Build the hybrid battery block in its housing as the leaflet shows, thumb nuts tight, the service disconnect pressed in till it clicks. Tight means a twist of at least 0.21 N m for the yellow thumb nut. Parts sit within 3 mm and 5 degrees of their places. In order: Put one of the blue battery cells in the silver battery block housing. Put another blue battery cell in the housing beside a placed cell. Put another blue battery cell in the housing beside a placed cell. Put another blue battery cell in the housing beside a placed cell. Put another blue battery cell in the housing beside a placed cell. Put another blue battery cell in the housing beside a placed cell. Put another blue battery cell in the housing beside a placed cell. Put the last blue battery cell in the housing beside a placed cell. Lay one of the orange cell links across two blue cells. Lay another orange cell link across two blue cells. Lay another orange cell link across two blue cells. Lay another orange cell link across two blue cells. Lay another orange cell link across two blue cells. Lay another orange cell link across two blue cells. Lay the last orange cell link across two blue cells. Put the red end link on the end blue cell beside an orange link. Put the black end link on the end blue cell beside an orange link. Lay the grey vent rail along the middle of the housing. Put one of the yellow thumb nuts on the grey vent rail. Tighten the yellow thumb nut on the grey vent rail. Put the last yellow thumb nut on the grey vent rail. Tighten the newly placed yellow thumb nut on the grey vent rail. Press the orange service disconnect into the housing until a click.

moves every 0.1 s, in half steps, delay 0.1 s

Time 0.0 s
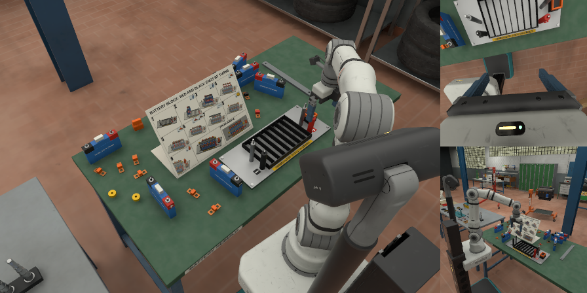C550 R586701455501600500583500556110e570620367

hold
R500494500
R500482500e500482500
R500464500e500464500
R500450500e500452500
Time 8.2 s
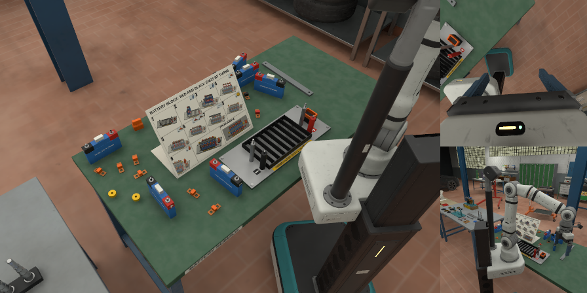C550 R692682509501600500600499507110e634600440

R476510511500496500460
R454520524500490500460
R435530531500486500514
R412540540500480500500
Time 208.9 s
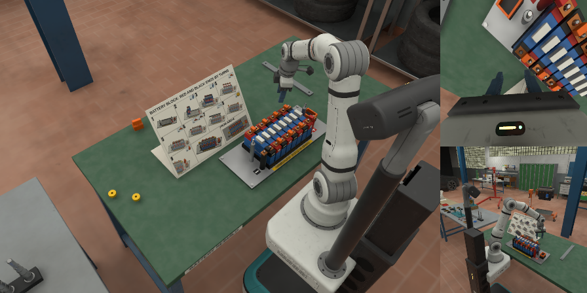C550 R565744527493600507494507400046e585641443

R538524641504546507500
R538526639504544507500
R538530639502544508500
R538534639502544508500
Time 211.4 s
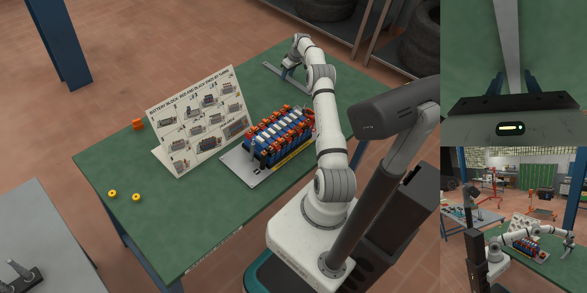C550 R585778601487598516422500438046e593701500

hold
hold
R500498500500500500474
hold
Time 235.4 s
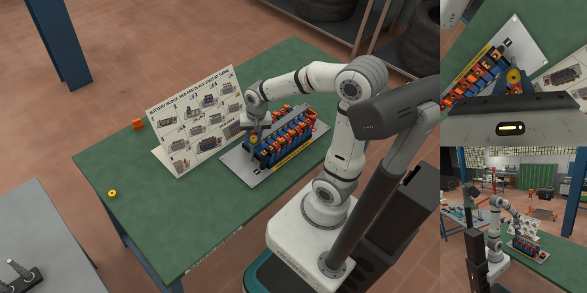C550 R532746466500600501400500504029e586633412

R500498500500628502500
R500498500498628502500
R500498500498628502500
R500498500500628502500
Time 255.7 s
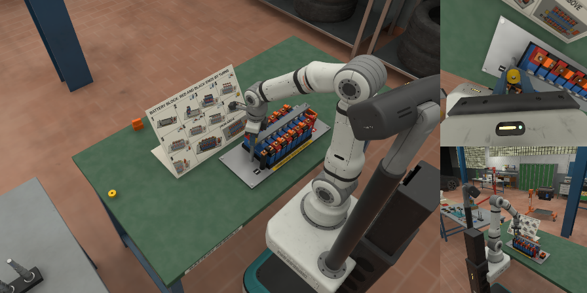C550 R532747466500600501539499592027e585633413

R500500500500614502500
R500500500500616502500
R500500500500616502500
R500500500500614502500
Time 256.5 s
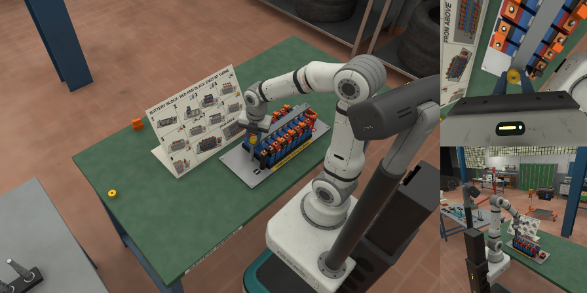C550 R532747465501600500591499459027e585633413

R500500500502608502500
R500500500502572502500
hold
hold
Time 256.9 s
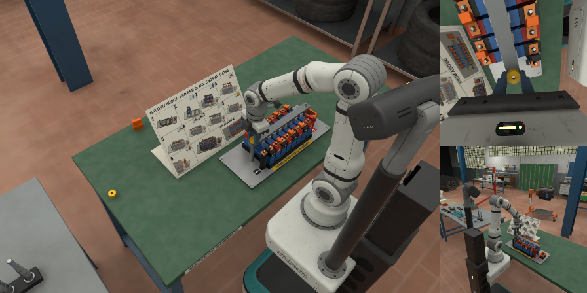C550 R532747465501600500551500414027e585633413

hold
R500500500500546502500
R500500500500586502500
R500500500502574502500
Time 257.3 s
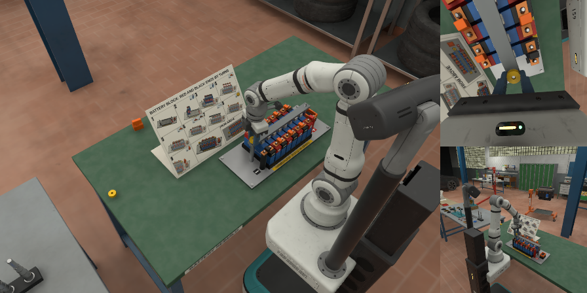C550 R532747465501600500534500406027e585633413

hold
hold
hold
R500500500500502500515
R500500500500502500511
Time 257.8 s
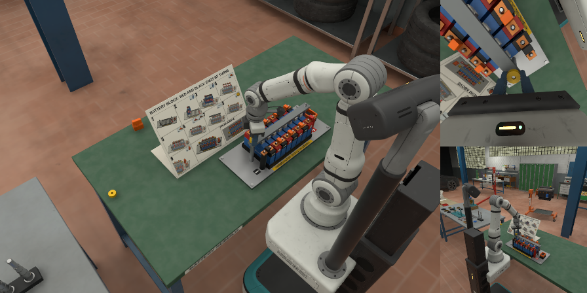C550 R532747466500600501513501401027e585633413

hold
hold
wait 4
R500496500
R500486500e502486500
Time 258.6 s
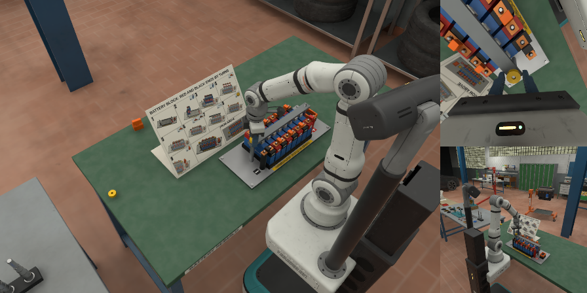C550 R532748466500600501512501401038e585633413

R500472500e500470500
R500456500e502458500
R500446500e505456495
R500446500e505456495
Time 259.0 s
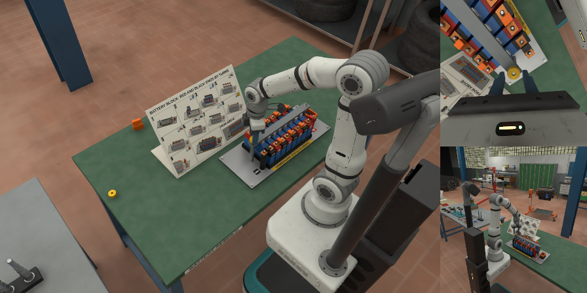C550 R532742465500600501512501401038e585629412

R500452500e504456497
R500458500e500456500
R500458500e500456500
R502456500e500456500
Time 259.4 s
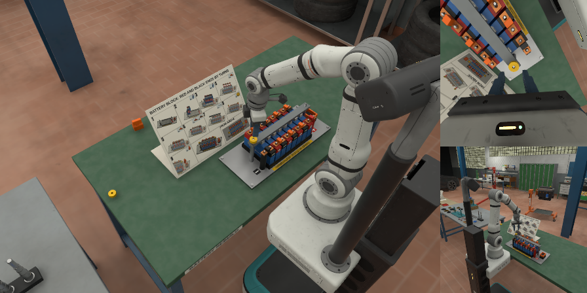C550 R532732466500600501512501401038e586620412

R500458500e500456500
R500456500e500456500
R500458500e500456500
R500456500e500456500
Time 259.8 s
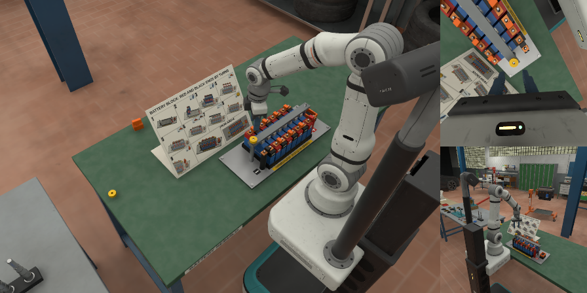C550 R532722465500600501512501401038e586609412

R500460500e498456502
R500468500e495456505
R500484500e495472505
Re496488503
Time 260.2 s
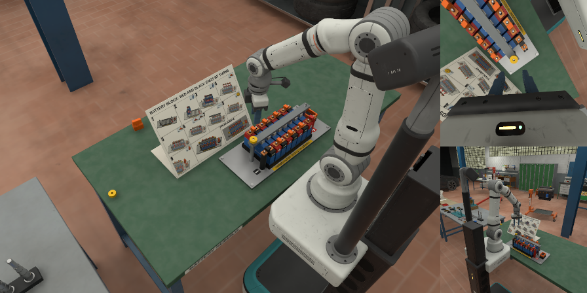C550 R532715465500600501512501401038e586602412

hold
hold
B501500500
B508500498
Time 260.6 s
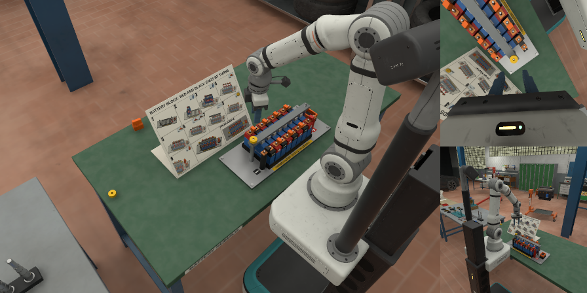C550 R532715465500600501512501401038e585601413

B518500495
B529500492
B538499488
B543499484
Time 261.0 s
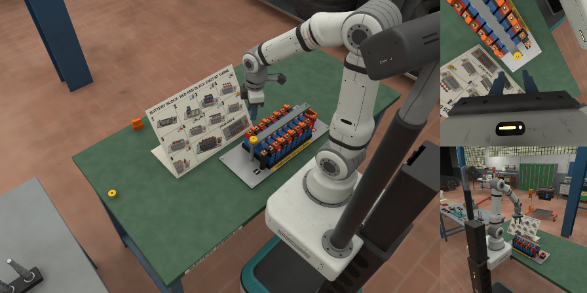C550 R526715472500600501512501401038e578601421

B545499483
B542499484
B536499485
B526498489
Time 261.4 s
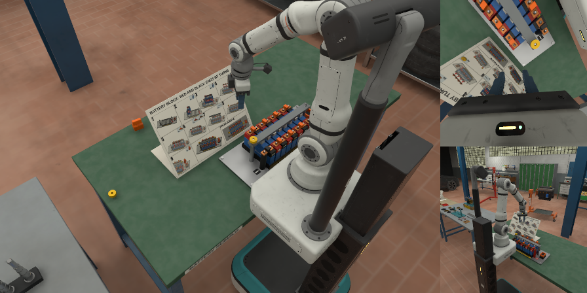C550 R518715485500600501509501400038e569601431

B515498493
hold
hold
R502498500
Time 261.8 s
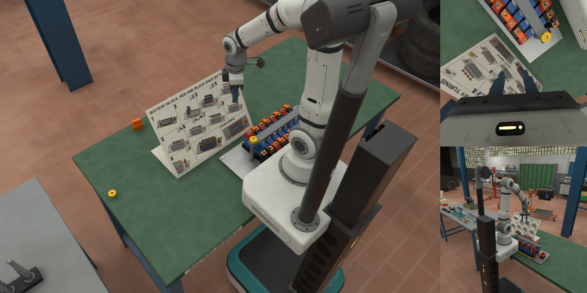C550 R514715491500600501507501400038e565601436

hold
hold
hold
R495502497500496500508 B500500500
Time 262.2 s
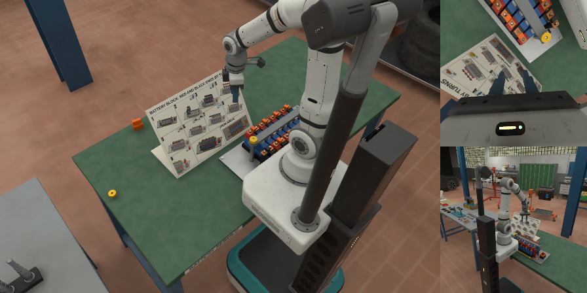C550 R514715492500600501507501400038e565601436

R488504492500492500500
R481508485500482500500
R473512477500474500495
R459518467500464500500
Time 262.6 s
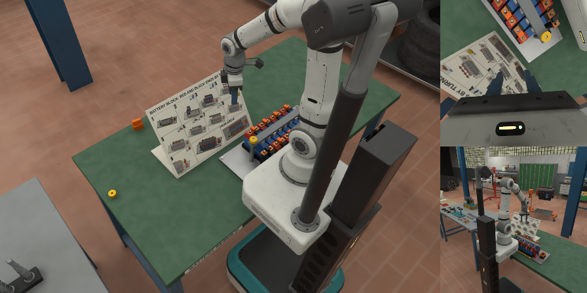C550 R512716490500600501513501401046e564601436

R447522462500456500500
R436528454500446500500
R428532445498436500500
R416536435498426500500
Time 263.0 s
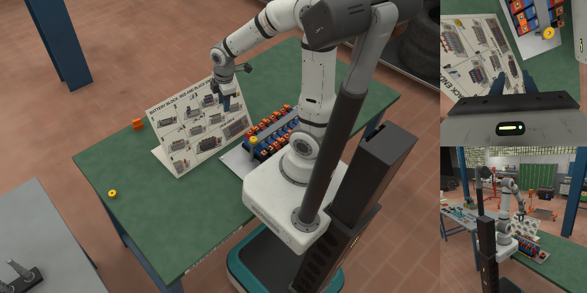C550 R502720483500600501542501409038e559602438

R406540429498418500500
R397544423500410500500
R392546420498406500500
R388548418498404500500
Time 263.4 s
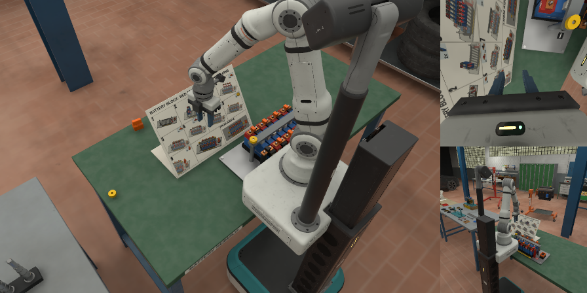C550 R484728469501600501583500445038e544605440

R386548421498404502500
R385548423498402502500
R381548426498402502500
R378550431498404500500
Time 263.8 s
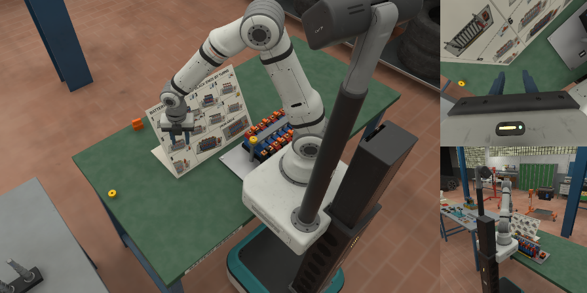C550 R461738453501600501600499509038e525613438

R375552435498404500500
R372552442498402500500
R371554446498402502500
R370556453498406502500
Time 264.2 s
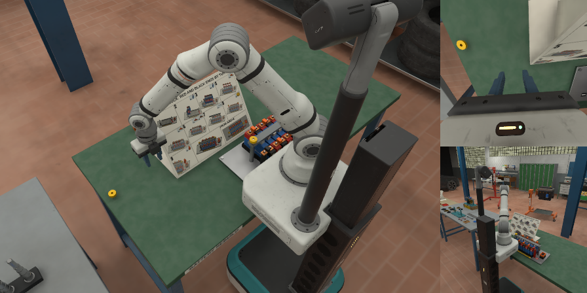C550 R437748439501600501572499569038e505627433

R373556458498408502500
R385554466498418502500
R401550473498428502500
R423542481500444502500
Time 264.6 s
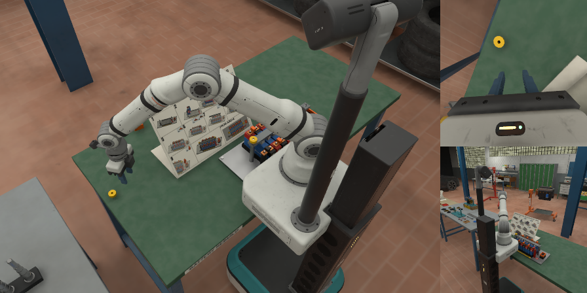C550 R410760430501600500512500599038e485651428

R440536485500458502500
R460528492500472502500
R473524495498482500508
R485516499498490500500
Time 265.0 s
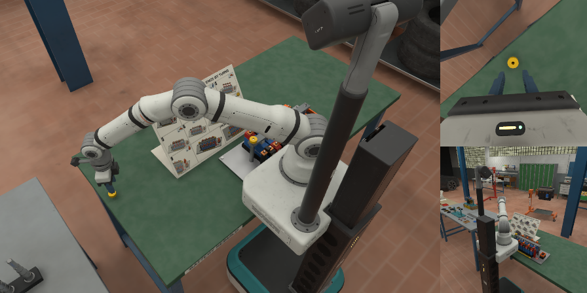C550 R399767427500600501485500599038e479663427

R494512499
R498506500500498502500
hold
R500500500
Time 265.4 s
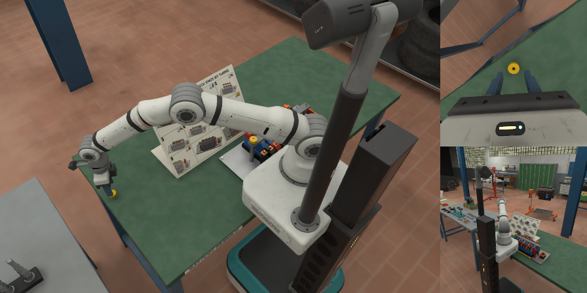C550 R397770427500600500481500598046e478665427

hold
hold
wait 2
R500514500
R498530500
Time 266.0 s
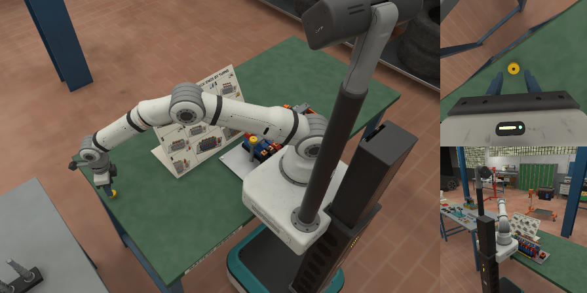C550 R397770427500600500481500598046e478665427

R500542500
R500542500
R500532500
R500520500
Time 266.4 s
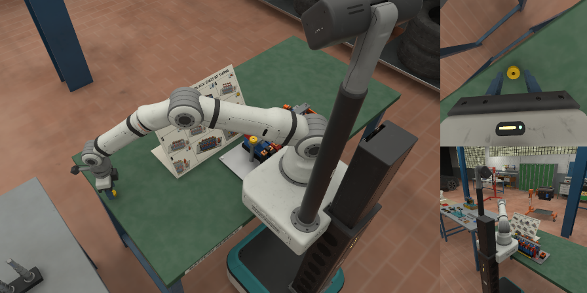C550 R397777427500600500481500598046e477670427

R500508500
hold
hold
R500500500500500500474
hold
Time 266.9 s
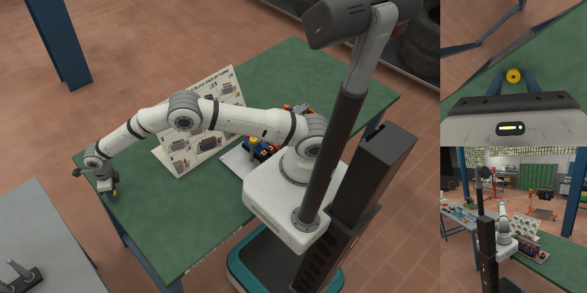C550 R397780427500600500481500598046e476672427

hold
hold
hold
hold
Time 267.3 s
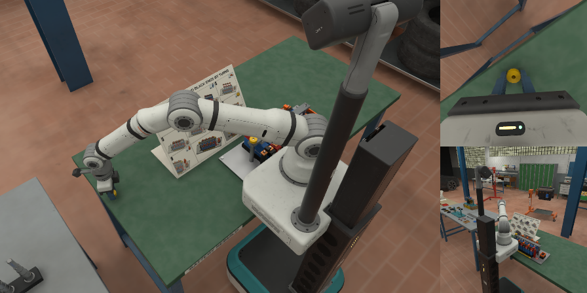C550 R397780427500600500481500598029e476672427

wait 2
R500484500
R500464500
R504428501
R513400505
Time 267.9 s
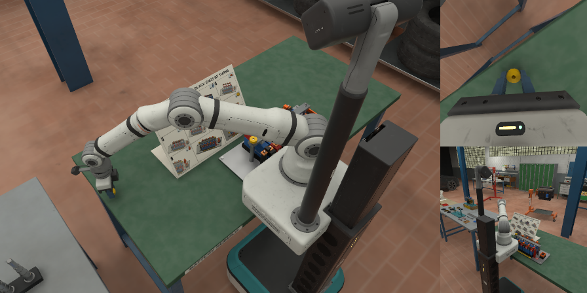C550 R397775427500600500481500598029e477670427

R529376515500498500500
R548368525500496498500
R567372538500494498500
R585384548500494498500
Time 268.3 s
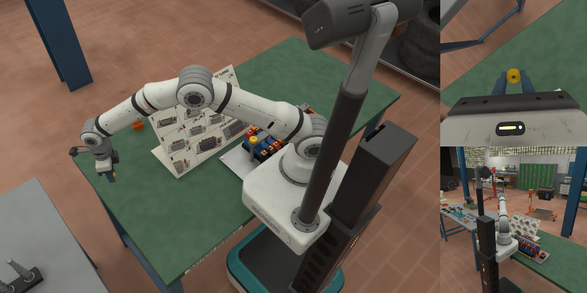C550 R406748432500600500479500598029e488646430

R603402555502492500500
R614416561502492500500
R623432565500490498500
R628444570500490498500
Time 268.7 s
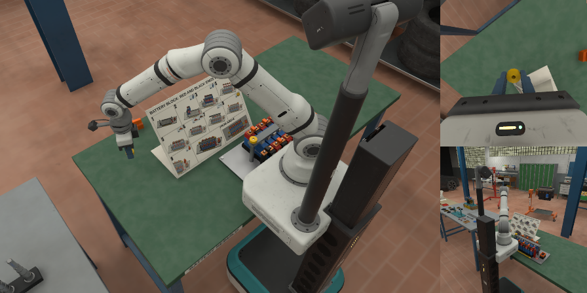C550 R424732442499600500474499597029e502629433

R631456572500490498500
R633464571502490498500
R635472573502488498500
R635478575502488498500
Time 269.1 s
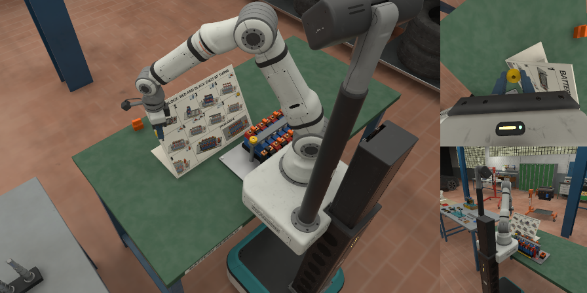C550 R450723456499600500468500595029e523614438

R635484575500488498500
R637488573500490498500
R637492573502490498500
R637496575502490498500
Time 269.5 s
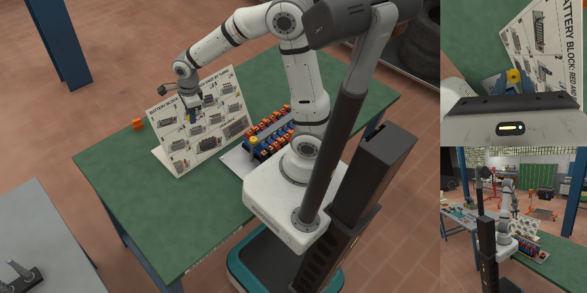C550 R477720470499600499460500592029e543605440

R635500575502488500500
R635502575502488500500
R637502575502488498500
R637504575502490498500
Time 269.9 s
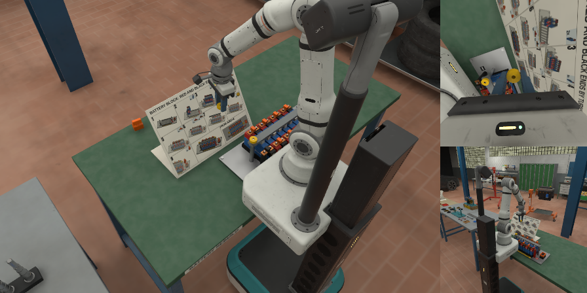C550 R505720485499600500453500588029e558602439

R635506575502490498500
R637508573502488498500
R640510568502488498500
R641512564502488498500
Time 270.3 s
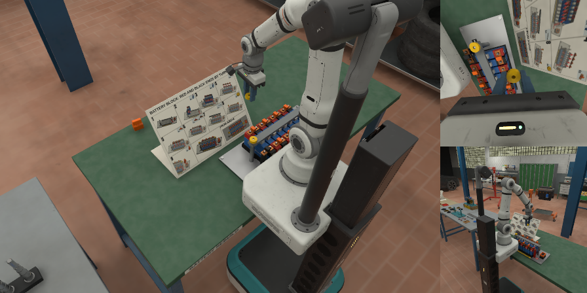C550 R532721499499600500447500585029e566601438

R644514557502490498500
R647518550502490498500
R649526540502490498500
R647534532502488498500
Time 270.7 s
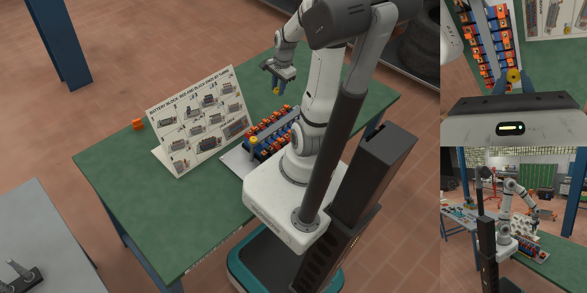C550 R561724510499600500441499581029e570601442

R636544526500490498500
R618552519500492498500
R582556512499494496500
R546552505
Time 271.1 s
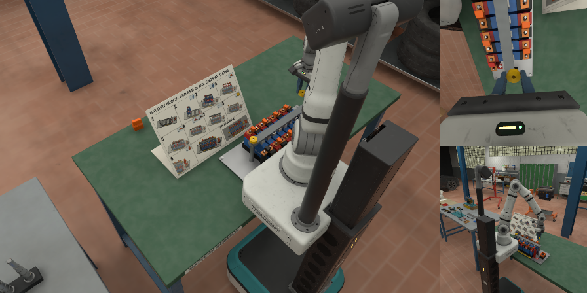C550 R588735515499600499436500576029e577604456

R516538501502498498500
R506522501
R502510502
hold
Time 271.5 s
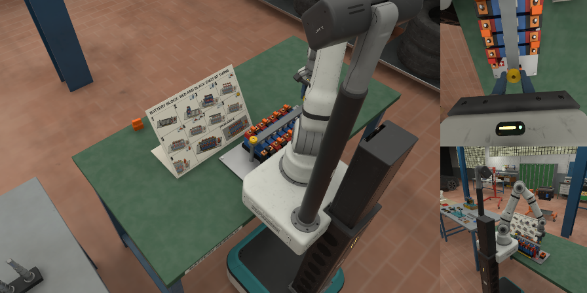C550 R590740515500600500435500576029e579606461

hold
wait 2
R500502500
R500506500
R502510500
